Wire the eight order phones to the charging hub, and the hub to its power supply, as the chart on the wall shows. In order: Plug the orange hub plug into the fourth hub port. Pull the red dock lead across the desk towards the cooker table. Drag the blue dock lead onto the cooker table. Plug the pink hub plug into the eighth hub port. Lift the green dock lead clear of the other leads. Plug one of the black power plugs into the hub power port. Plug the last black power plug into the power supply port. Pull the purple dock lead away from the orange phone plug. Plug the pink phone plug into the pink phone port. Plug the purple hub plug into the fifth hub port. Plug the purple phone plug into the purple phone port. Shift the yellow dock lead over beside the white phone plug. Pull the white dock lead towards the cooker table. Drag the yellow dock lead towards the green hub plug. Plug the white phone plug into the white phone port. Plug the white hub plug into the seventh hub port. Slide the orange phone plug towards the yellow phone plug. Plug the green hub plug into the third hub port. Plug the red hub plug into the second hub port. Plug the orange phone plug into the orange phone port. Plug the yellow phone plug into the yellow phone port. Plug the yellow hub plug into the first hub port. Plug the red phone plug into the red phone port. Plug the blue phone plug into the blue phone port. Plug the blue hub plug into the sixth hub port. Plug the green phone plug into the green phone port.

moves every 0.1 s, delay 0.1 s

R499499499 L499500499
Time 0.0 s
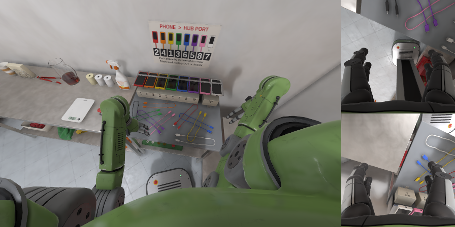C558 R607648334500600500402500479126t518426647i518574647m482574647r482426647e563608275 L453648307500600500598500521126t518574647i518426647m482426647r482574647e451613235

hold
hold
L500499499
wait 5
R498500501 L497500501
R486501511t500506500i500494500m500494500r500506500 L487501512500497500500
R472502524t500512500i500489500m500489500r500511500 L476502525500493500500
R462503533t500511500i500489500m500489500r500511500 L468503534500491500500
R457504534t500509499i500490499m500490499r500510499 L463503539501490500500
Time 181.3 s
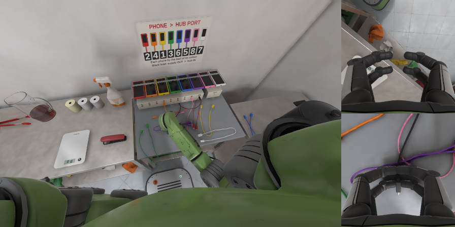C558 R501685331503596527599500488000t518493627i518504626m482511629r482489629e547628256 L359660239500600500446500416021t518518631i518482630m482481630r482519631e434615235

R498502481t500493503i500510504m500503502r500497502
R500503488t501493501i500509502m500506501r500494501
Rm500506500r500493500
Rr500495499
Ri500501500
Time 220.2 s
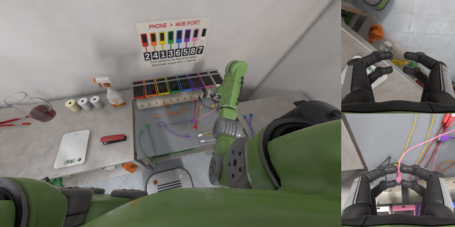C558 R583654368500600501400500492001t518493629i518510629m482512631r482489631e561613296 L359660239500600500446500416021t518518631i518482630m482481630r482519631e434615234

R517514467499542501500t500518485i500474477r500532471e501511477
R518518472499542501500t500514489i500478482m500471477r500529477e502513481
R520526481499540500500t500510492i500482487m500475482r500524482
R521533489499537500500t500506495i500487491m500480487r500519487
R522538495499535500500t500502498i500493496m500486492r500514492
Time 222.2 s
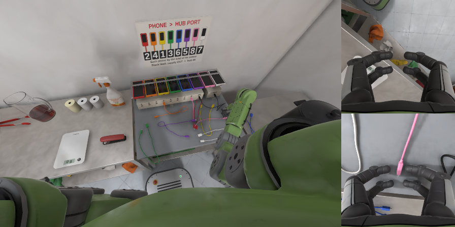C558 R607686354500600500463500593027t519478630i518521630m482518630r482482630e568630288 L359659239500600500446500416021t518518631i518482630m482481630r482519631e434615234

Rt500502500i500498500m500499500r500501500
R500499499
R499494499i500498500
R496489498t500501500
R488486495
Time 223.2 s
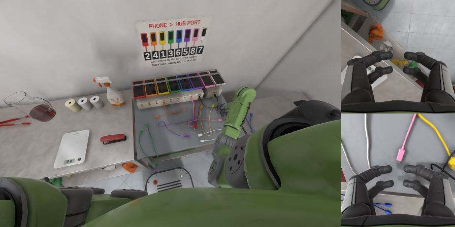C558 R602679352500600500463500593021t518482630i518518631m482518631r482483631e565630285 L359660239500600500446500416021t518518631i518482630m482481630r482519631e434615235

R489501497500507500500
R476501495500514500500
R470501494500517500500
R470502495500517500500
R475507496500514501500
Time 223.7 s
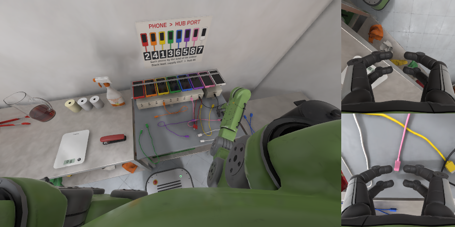C558 R594680351501600500478500598020t518482630i518518631m482518631r482483631e561632282 L359659239500600500446500416021t518518631i518482630m482481630r482519631e434615235

R483512497500510501500
R494514498500506500500
R503512499500502500500
R504507499
R502502499
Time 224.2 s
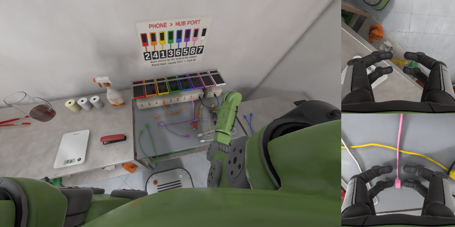C558 R587686350501600500495500600020t518482630i518518631m482518631r482483631e558635279 L359660239500600500446500416021t518518631i518482630m482481630r482519631e434615235

hold
hold
Rt500504500i500495500m500495500r500505500
hold
Rt500504500m500495500r500505500
Rt500503500i500495500m500495500r500505500
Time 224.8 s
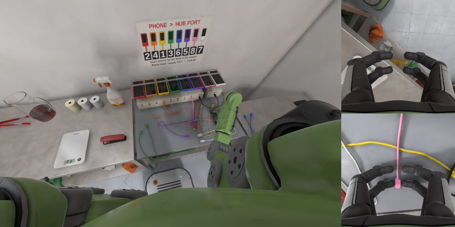C558 R587686350500600500495500600013t518485630i518514630m482514630r482486630e558636279 L359660239500600500446500416021t518518631i518482630m482481630r482519631e434615235

Rt500503500m500501500r500499500
Rt500503500i500495500m500501500r500499500
Rt500504501i500495501
Rt500504500i500495500
Rt500504500i500495500
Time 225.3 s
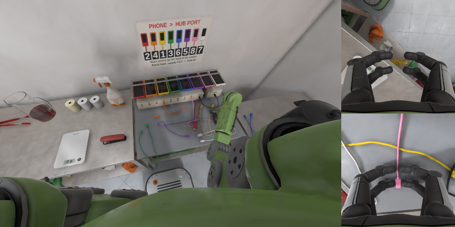C558 R587686350500600500495500600002t518490630i518508630m482514630r482486631e558636279 L359660239500600500446500416021t518518631i518482630m482481630r482519631e434615235

Rt500504500i500495500
Rt500504500i500494500
Rt500505496i500492495m500492496r500508496
Rt500514488i500478482m500478485r500522485
Rt500522480i500468469m500468474r500532474
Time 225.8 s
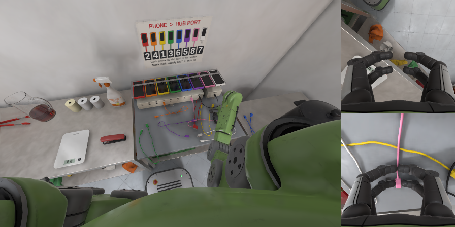C558 R587686350500600500494500600000t518492632i518506632m482513630r482487630e559635280 L359660239500600500446500416021t518518631i518482630m482481630r482519631e434615235

Rt500523479i500467466m500467471r500533470
Ri500468468r500533471
Rt500522482
Ri500469470
R500500499
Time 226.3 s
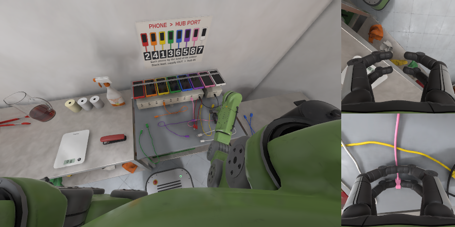C558 R587686350500600500494500600000t518494629i518504629m482512629r482488630e558636279 L359660239500600500446500416021t518518631i518482630m482481630r482519631e434615235

Rt500522481i500468469
R500497499
R500492499
R499483499500498500500t501522481
R497473498500494500500
R496462499500484500500
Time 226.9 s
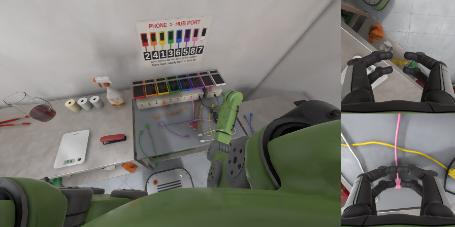C558 R587683349500600500493500600000t518494630i518504630m482512629r482488630e558635279 L359660239500600500446500416021t518518631i518482630m482481630r482519631e434615235

R494453498500470500500
R493451503500460500500
R492455510499456500500
R492462520499456500500
R493470530499457500500i500468468
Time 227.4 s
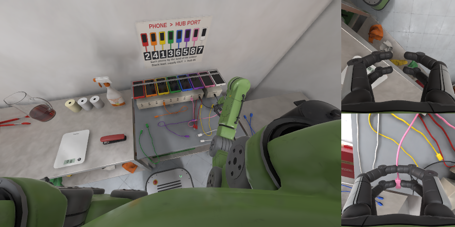C558 R583660351501600501441500581000t519494630i518504630m482512629r482488630e558623283 L359660239500600500446500416021t518518631i518482630m482481630r482519631e434615235

R494478537499457500500
R495486539500457501500
R496494540501456501500m500468473r500532474
R497504540501457500500e503477530 Le500501500
R496509539501466500500
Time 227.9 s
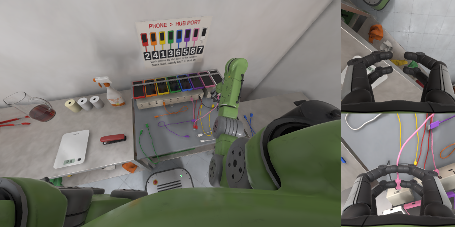C558 R580650370500600499401500513000t519494630i518504630m482511629r482490628e561608299 L359660239500600500446500416021t518518631i518482630m482481630r482519631e434615234

R495511537502481500500
R496509527502492500500
R498504512
hold
hold
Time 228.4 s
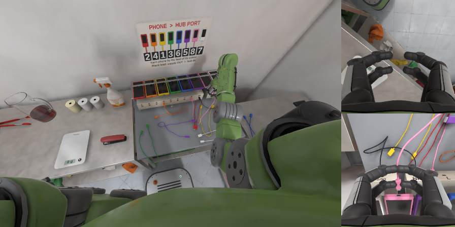C558 R578656386500600499402500479000t519494630i518504630m482511629r482490628e561603312 L359661238500600500446500416021t518518631i518482630m482481630r482519631e434617234

R501498499
hold
hold
hold
R500500499
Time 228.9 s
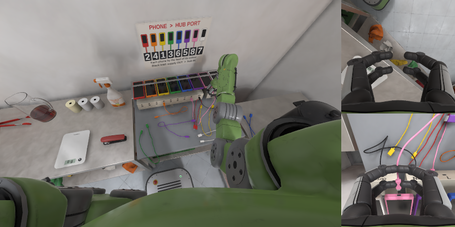C558 R578656386500600500402500479000t519494630i518504630m482511629r482490628e561603312 L359661239500600500446500416021t518518631i518482630m482481630r482519631e434617234

hold
hold
R499500505
R498501512
R498501512r500532473
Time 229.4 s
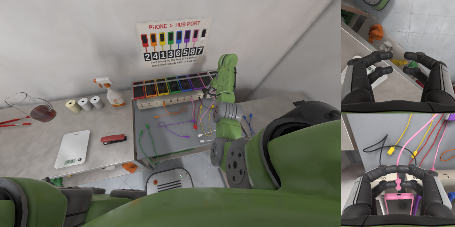C558 R577656388500600500402500479000t519494630i518504630m482511629r482490628e561603313 L359661239500600500446500416021t518518631i518482630m482481630r482519631e434617235

R498500509
R498499506
R498499505
hold
hold
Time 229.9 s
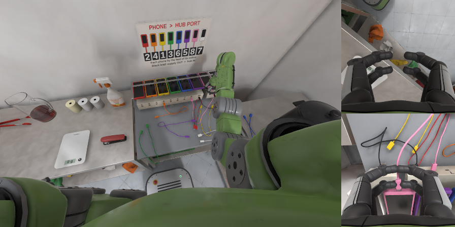C558 R577657392500600500402500479000t519494630i518504630m482511629r482490628e561601318 L359661239500600500446500416021t518518631i518482630m482481630r482519631e434617235

hold
hold
hold
hold
hold
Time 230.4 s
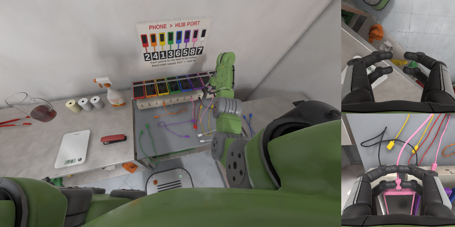C558 R577657393500600500402500479000t519494630i518504630m482511629r482490628e561601318 L359661239500600500446500416021t518518631i518482630m482481630r482519631e434617235

hold
R499499505
R498499507
R498498508
R498498509
hold
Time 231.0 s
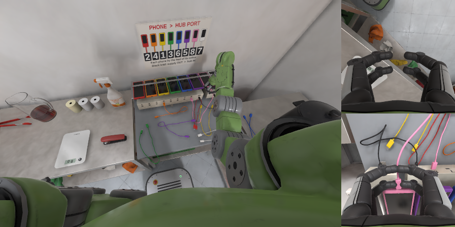C558 R576657394500600500402500480000t519494630i518504630m482511629r482490628e561600319 L359661239500600500446500416021t518518631i518482630m482481630r482519631e434617235

hold
hold
hold
R500499502
R501499498i500468468m500468473r500531474
Rt499515487i500476479m500475482r500524483
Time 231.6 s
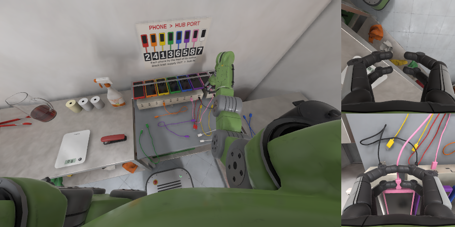C558 R576656394500600500402500479000t519494630i518504630m482511629r482490628e561600319 L359661239500600500446500416021t518518631i518482630m482481630r482519631e434617236

R500499499t499501496i500495494m500492495r500508496
Rt500490501i500511500m500505501r500495502
Rt500489501i500514500m500507501r500493502
Rt500489502i500515501m500507501r500493501
Rt500496501i500507501m500504501r500495501
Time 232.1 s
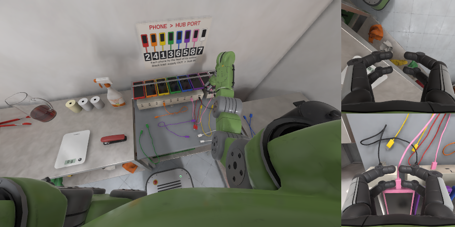C558 R576656393500600500402500479010t519486630i518512629m482515630r482486630e561601318 L359661239500600500446500416021t518518631i518482630m482481630r482519631e434617235

Ri500501500r500499500
Rt500501500i500499500m500499500
Rt500501500m500499500
hold
hold
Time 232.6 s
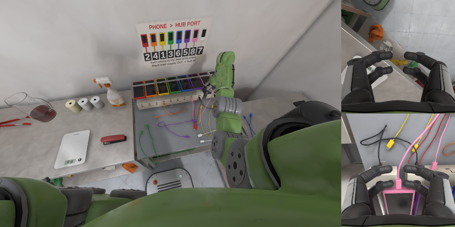C558 R576656393500600500402500479020t519482631i518518630m482518630r482482631e561600318 L359661238500600500446500416021t518518631i518482630m482481630r482519631e434617234

R500499500
R501496498
R501492493
R503487485
R503484476500501500500
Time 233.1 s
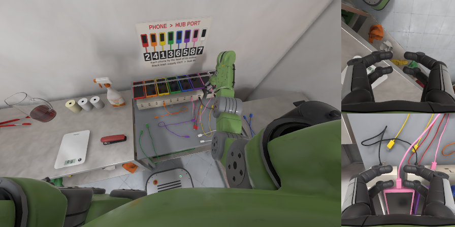C558 R577655392500600500402500479020t519482631i518518630m482517630r482482631e561600316 L359661238500600500446500416021t518518631i518482630m482481630r482519631e434617234

R498490466500507500500
R490499459499515500500t500498500i500501501m500502500r500498500
R477507461499526500500
R465511466499536500500
R458514469499541501500i500501500
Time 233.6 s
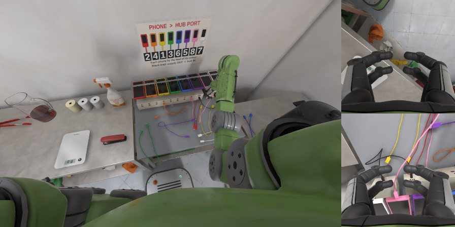C558 R572652375500600501400500501022t519481631i518519631m482519630r482481631e557608301 L359661239500600500446500416021t518518631i518482630m482481630r482519631e434617235

R456515470499542501500
R456515470499542501500e484520474
R457514469499542501500e485515473
R457514469499542501500e487511473
R458515470499542501500e489512474
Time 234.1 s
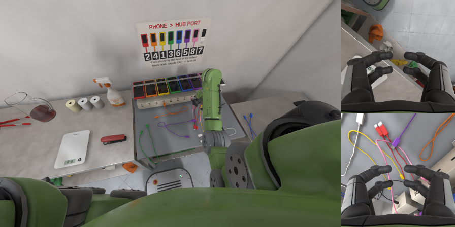C558 R550659359501600501429500570023t519480631i518519631m482519630r482480631e549619285 L359661239500600500446500416021t518518631i518482630m482481630r482519631e434617234

R462520473499538501500
R469527477499532501500
R481532486499519501500
R493532494500507501500
R498521498
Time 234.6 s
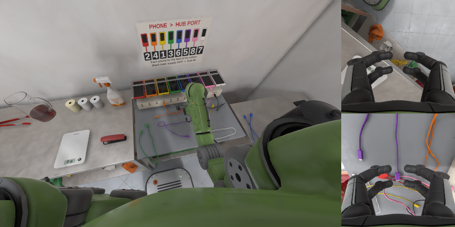C558 R532671347501600500482500598023t519480631i518519631m482519630r482480631e545629275 L359660239500600500446500416021t518518631i518482630m482481630r482519631e434616235

hold
hold
hold
R508505500492500499500
R514512501485500497500
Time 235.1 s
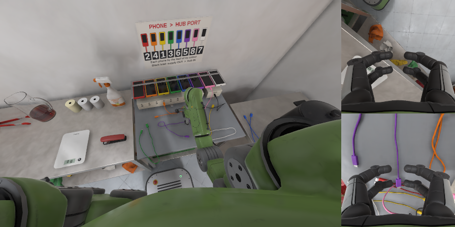C558 R531676347500600500483500599023t519480631i518519631m482519630r482480631e545632273 L359660239500600500446500416021t518518631i518482630m482481630r482519631e434616235

R513517502485500498500
R510520502490500499500
R509517501495500499500
R509511500
R506505499
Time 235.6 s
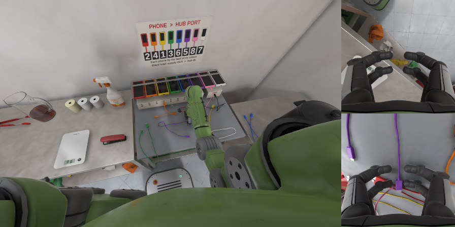C558 R537685347503598479483521596023t519480631i518519631m482519630r482480631e545629283 L359660238500600500446500416021t518518631i518482630m482481630r482519631e434616234

hold
hold
Rm500501501
Rt500503500i500498501m500498501r500503500
Rt500506500i500496501m500496501r500505500
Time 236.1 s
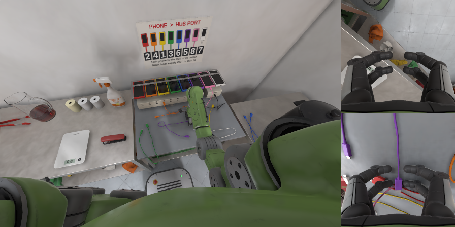C558 R538686347503598480483521596022t519480631i518518630m482519630r482480631e545629284 L359660239500600500446500416021t518518631i518482630m482481630r482519631e434616235

Ri500496501m500496501r500505500
Rt500504500i500495500m500496500r500505500
Rt500503500i500495500m500495500r500505500
Rt500503500i500495500m500501500r500500499
Rt500503499i500495500m500501500r500499499
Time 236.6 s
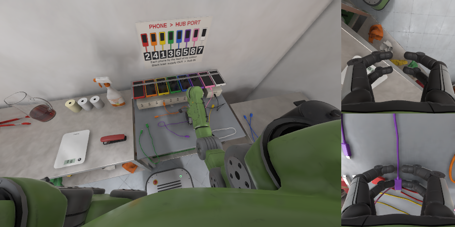C558 R539686347504598480483521596010t519487631i518512630m482514630r482485631e545630284 L359660239500600500446500416021t518518631i518482630m482481630r482519631e434616235

Rt500504500i500495500
Rt500504500i500495500
Rt500504500i500496500
Rt500504500i500495500
Ri500494500
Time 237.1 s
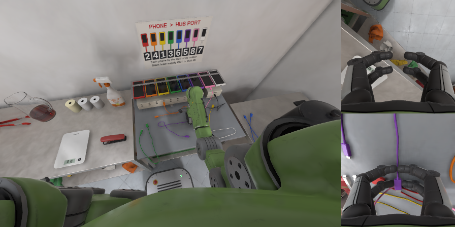C558 R538686347504598480483521596000t519492631i518506631m482515630r482484631e545630284 L359660239500600500446500416021t518518631i518482630m482481630r482519631e434616235

Rt500503499i500497499
Rt500510492i500485489m500486493r500515492
Rt500519484i500473476m500473482r500527481
Rt500525476i500466463m500467471r500534471
Ri500466465r500532473
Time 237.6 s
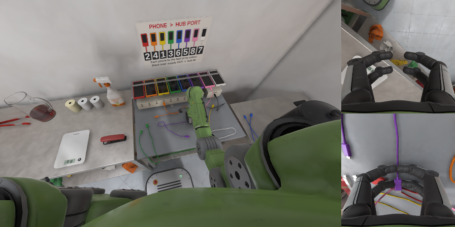C558 R538686347503598480483521596000t519493632i518505631m482513629r482487629e545630284 L359660239500600500446500416021t518518631i518482630m482481630r482519631e434616235

Rm500468473r500532475
Rr500531476
hold
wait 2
R501500499500500500500
R500496499504500501500
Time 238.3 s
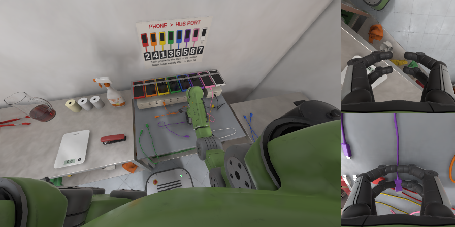C558 R538686347504598480483520596000t519493632i518505631m482513629r482488627e545630284 L359660239500600500446500416021t518518631i518482630m482481630r482519631e434616235

R500489499508500501500
R499476498513500502500
R498465498515499503500
R495459498510496502500
R490458499503491501500
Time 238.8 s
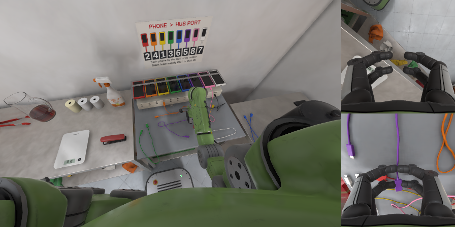C558 R538677347501600497482503598000t519493631i518505631m482513629r482488627e546631274 L359660239500600500446500416021t518518631i518482630m482481630r482519631e434616235

R481469500500477500500
R473484501499465500500
R469498504499463500500e491487508
R469505509500465500500
R474508513500463500500
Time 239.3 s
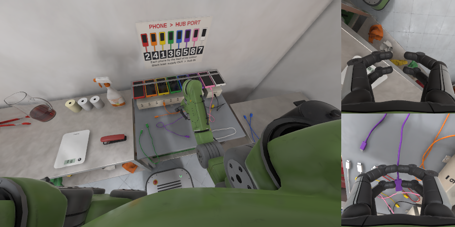C558 R526665348500600500441500581000t519493631i518505631m482513629r482488627e543624276 L359661239500600500446500416021t518518631i518482630m482481630r482519631e434617235

R480509516500459500500t499524478
R481509520500457501500
R479511523500456501500m500467473
R480512525501456501500
R482514524501460501500
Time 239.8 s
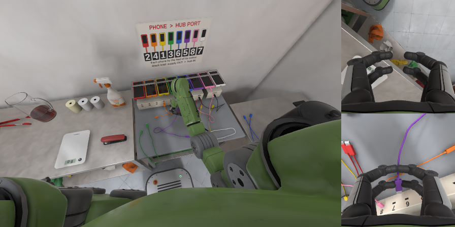C558 R513671358501600499402501518000t519494631i518505631m482513629r482488627e537622287 L359661239500600500446500416021t518518631i518482630m482481630r482519631e434617235

R486519524501474501500t500524477
R490521522r500531476
R495515514
hold
hold
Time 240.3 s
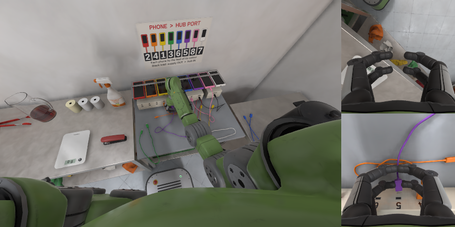C558 R506680369501600499402500479000t519494631i518504631m482513629r482488627e533620297 L359661238500600500446500416021t518518631i518482630m482481630r482519631e434617234

hold
hold
hold
R506490487500504500500
R511483474500509500500
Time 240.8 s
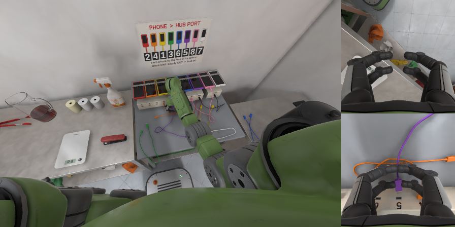C558 R506680369500600500402500479000t519494631i518504631m482513629r482488627e533620297 L359661239500600500446500416021t518518631i518482630m482481630r482519631e434617235

R516488468500523500500
R519498469500537500500
R520506472499543500500
R518510475499542500500
R514515480499530500500i500468468
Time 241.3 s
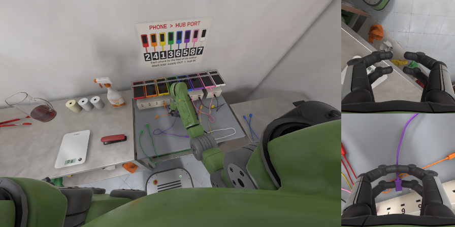C558 R514676355500600501404499527000t519493632i518504630m482513629r482488627e539626283 L359661239500600500446500416021t518518631i518482630m482481630r482519631e434617235

R510520485499516500500
R506520492
R502518497t499524478
R501511500500500500500t499517484i500477479m500475482r500524484
R501505500t499501495i500497494m500491495r500508497
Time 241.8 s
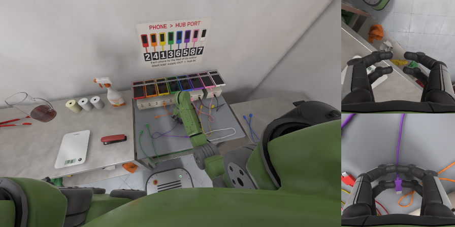C558 R518686349500600500416500554000t520494632i518504630m482513629r482488627e541632276 L359661239500600500446500416021t518518631i518482630m482481630r482519631e434617235

R501501499t499489499i500514500m500505501r500494502
Rt499486500i500517501m500507501r500493502
R501497499i500516503m500507501r500493502
R500493498t500496501i500507502
R497487494m500501500r500499500
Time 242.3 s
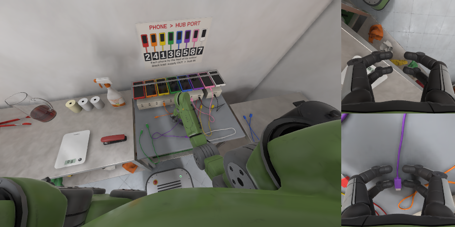C558 R518687349500600500416500554021t518481631i518518630m482519630r482481630e542632276 L359661239500600500446500416021t518518631i518482630m482481630r482519631e434617235

R495482491t500501500
R497487493
hold
hold
hold
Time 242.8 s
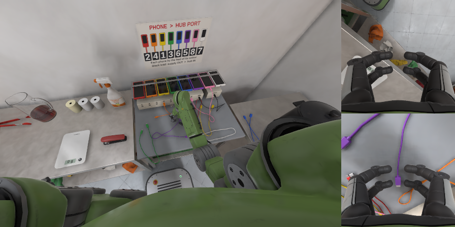C558 R517681346500600500416500554023t518481631i518520631m482520630r482480630e542631274 L359661239500600500446500416021t518518631i518482630m482481630r482519631e434617235

hold
R502510500
R504520501500499500500
R506517504
R505508505501499500500t500503500i500497500m500497500r500503500
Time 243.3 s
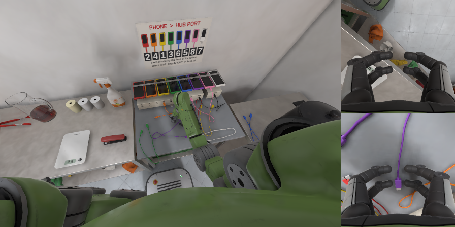C558 R517685347500600499416500554023t518481631i518520631m482520630r482480630e542632275 L359661239500600500446500416021t518518631i518482630m482481630r482519631e434617235

R503503503t500505500i500495500m500495500r500505500
Ri500495500
Rt500503500i500495500m500495500r500505500
Rt500502500i500495500m500495500r500505500
Rt500503500i500495500m500500501r500500501
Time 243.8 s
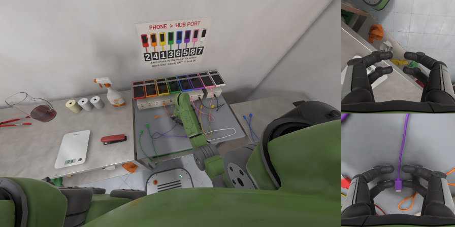C558 R518688348500600500415500553013t518486631i518515631m482515631r482485630e542633275 L359661239500600500446500416021t518518631i518482630m482481630r482519631e434617235

Rt500503500i500495500m500501500r500499500
Rt500504500i500495500
Rt500504500i500495500
Ri500495500
Rt500503500i500495500
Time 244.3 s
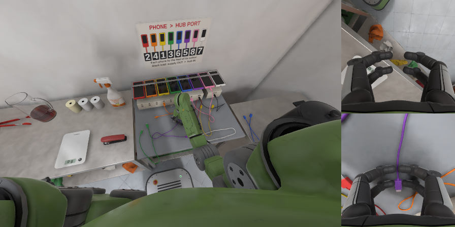C558 R518688348500600500415500553001t518491630i518507631m482515631r482485631e542633275 L359661239500600500446500416021t518518631i518482630m482481630r482519631e434617235

Rt500504500i500495500
Ri500494500
Rt500504497i500492495m500492497r500508497
Rt500514488i500478482m500478486r500522486
Rt500522480i500468468m500468474r500532474
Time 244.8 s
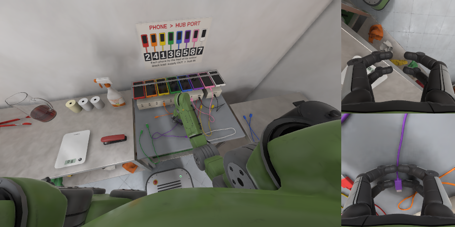C558 R518687348500600500415500553000t518492632i518506632m482515631r482485631e542633275 L359661239500600500446500416021t518518631i518482630m482481630r482519631e434617235

Rt500524478i500467465m500467470r500534470
Rt501523479i500467466m500467471
Rt501523480i500467467
Ri500467468
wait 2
R501499499t499523480
R501491498
